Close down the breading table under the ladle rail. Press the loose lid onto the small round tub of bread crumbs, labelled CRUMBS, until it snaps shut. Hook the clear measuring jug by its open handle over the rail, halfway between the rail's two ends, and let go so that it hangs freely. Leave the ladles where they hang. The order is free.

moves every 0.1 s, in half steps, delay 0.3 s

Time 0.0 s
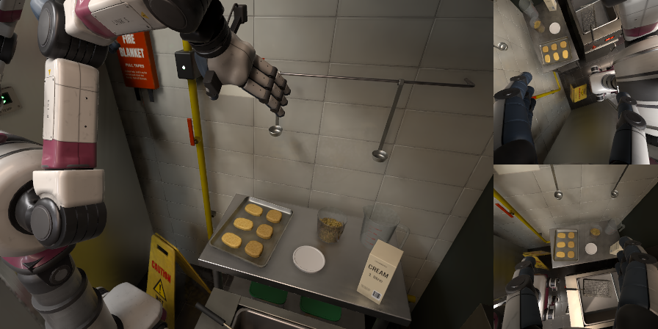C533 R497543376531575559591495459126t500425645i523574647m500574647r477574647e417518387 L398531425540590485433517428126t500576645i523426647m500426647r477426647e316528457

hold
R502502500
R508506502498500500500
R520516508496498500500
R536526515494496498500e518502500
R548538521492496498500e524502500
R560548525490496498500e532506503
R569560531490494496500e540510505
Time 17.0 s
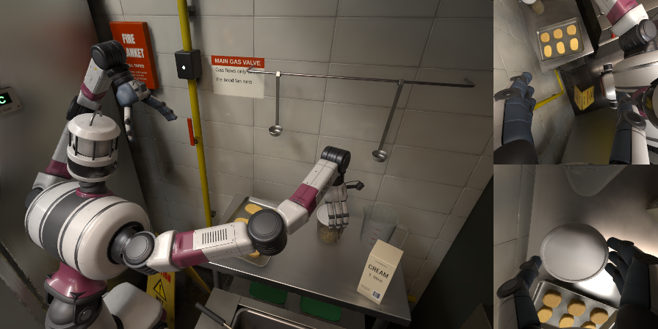C533 R574668427513599502503502400105t500436645i523556647m500559647r477555647e511636375 L421590447540591485433517427126t500576645i523426647m500426647r477426647e346592483

R502506500498500512500t500507501i500498500m500493501r500499500
R500504500498500508500t500502500i500499500m500498500
Rt500499500i500501500m500501500r500501500
Rt500498500i500502500m500502500r500502500
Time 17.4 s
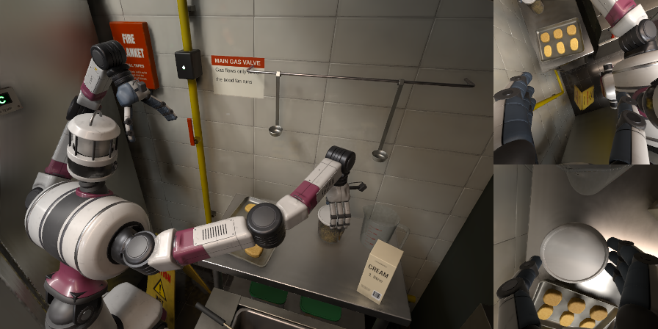C533 R575669427507600501503501400105t500436645i523556647m500559647r477555647e510635381 L421590447540591485433517427126t500576645i523426647m500426647r477426647e346592483

R500500500t500497500i500504500m500503500r500504500
Rt500496500i500505500m500504500r500505500
Rt500495500i500510500m500507500r500510500
Rt500497500r500509500
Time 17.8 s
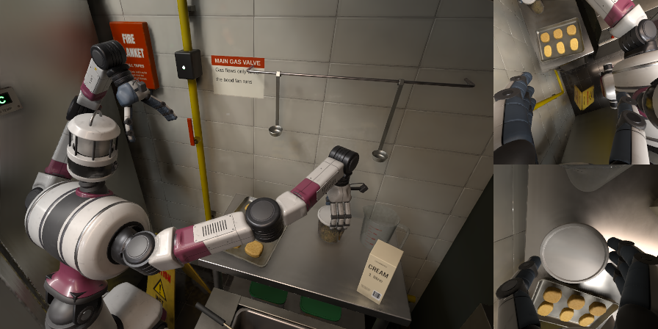C533 R575670427503600500503500400109t500434644i523556647m500560646r477556647e510634385 L421590447540591485433517427126t500576645i523426647m500426647r477426647e346592483

Rt500499500m500503500
Rt500501501
hold
hold
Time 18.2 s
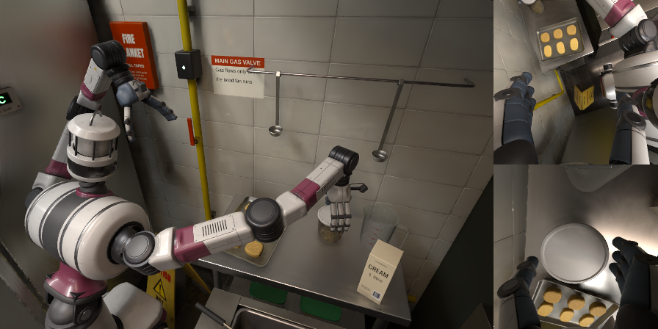C533 R575670427504600500503500400120t500429644i523565647m500567646r477565647e510634384 L421590447540591485433517427126t500576645i523426647m500426647r477426647e346592483

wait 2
R500484500
R500470504502500500500
R498470520510500502500
R499478536520500502500
R499482546528500505500
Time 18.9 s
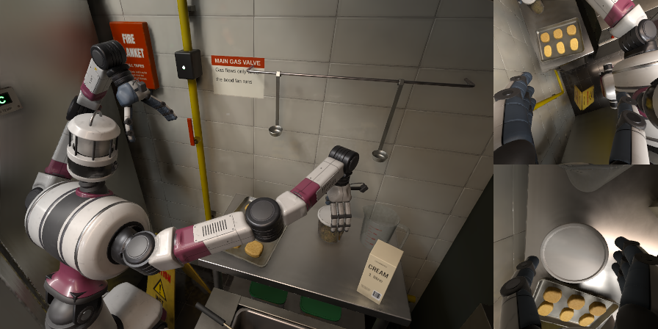C533 R575669427504600500504500400120t500430645i523567647m500568646r477568647e509634385 L421590447540591485433517427126t500576645i523426647m500426647r477426647e346592483

R499484552530500505500
R499486548528500505500
R499490540524500502500
R502502524514500502500
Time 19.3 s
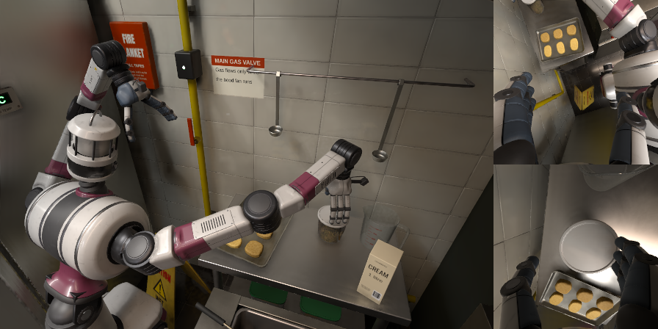C533 R575663434501599513503513401120t500430645i523567647m500568646r477568647e508631390 L421590447540591485433517427126t500576645i523426647m500426647r477426647e346592483

R502514510506500500500
R500520504502500500500
R500520498
R502526500
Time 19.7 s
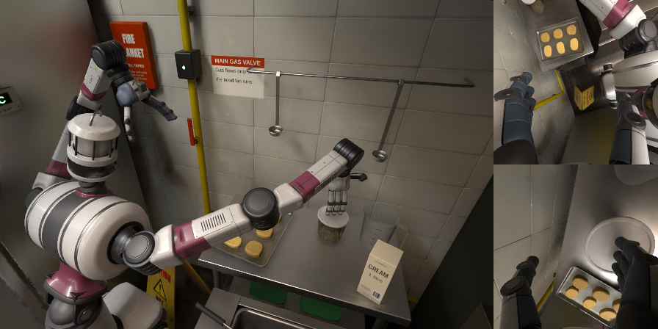C533 R574661443499596530503530405120t500430645i523567647m500568646r477568647e507631393 L421590447540591485433517427126t500576645i523426647m500426647r477426647e346592483

R504532500
R506538502i500501500
R508544500
Rm500501500r500502500
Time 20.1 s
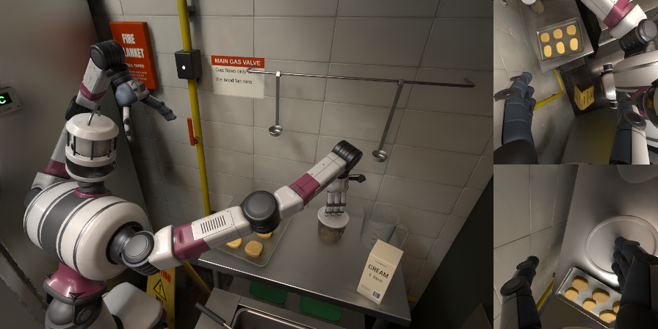C533 R574663443499596529504529404119t500430645i523567647m500567646r477567647e508632390 L420590446540591485433517427126t500576645i523426647m500426647r477426647e346592483

R512542502
Ri500502500r500503500
Rm500502500
Ri500503501m500502501
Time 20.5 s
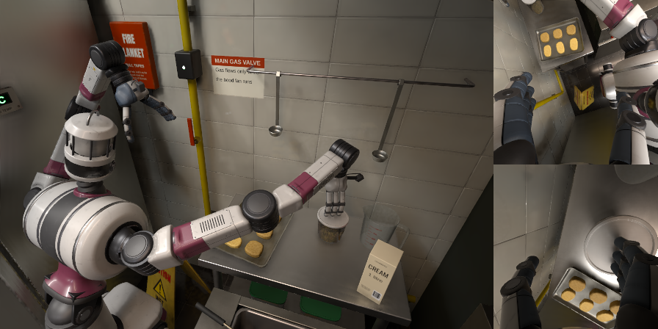C533 R573663443500597525506525403118t500430645i523566646m500566646r477566647e508633391 L420590447540590485433517427126t500576645i523426647m500426647r477426647e346592484

Rr500504501
R514536500i500503500r500504500
R514518500m500502500
R516500496t500498500i500504500m500504500r500506500
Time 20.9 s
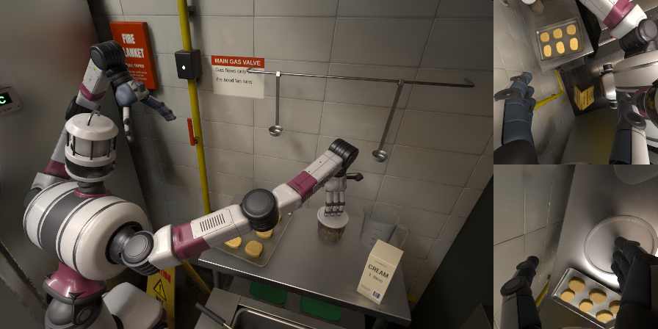C533 R573664443501597523506523403119t500430645i523567646m500567646r477566646e508632392 L420590447540590485433517427126t500576645i523426647m500426647r477426647e346592484

R514490486510504502500i500505499r500506499
R511486470498502498500m500504499r500506499
R505494456484502496500i500500499m500500499r500500499
R501510450474502496500i500498500m500499500r500498500
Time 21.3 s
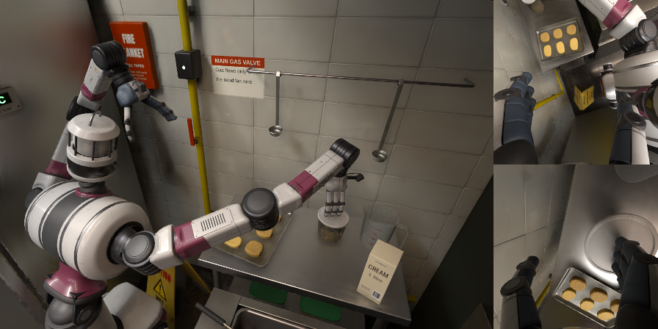C533 R573664443499597524505524403120t500430645i523568647m500568647r477567647e507632393 L420591447540591485433517427126t500576645i523426647m500426647r477426647e347592483

R503520452472502497500r500497500
R503520458474500498500m500499500
R501522472482500498500
R498528486490500498500
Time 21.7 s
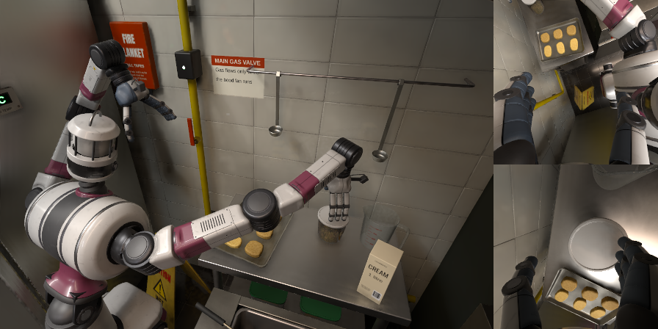C533 R574662436501599517504517402125t500428645i523572646m500571646r477573646e508631390 L420590446540591485433517428126t500576645i523426647m500426647r477426647e346592483

R500534494
R500530498
R500518500
hold
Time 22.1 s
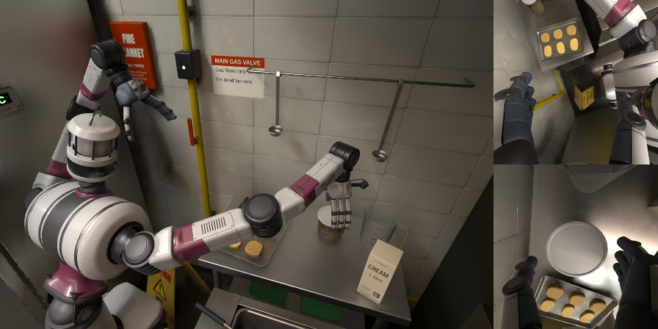C533 R575667428504600501503501400124t500428645i523570646m500570646r477570646e509633386 L420590446540591485433517427126t500576645i523426647m500426647r477426647e346592483

hold
Rt500504500i500495500m500495500r500495500
Rt500511500i500487500m500487500r500487500
Rt500511500
